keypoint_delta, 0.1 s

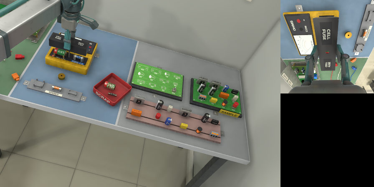R -114 769 866, 0 100 0, -16 0 -99, 45. Camera 895, 18 75 64, 97 -23 0

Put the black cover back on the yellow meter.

R501510500499499494501499505
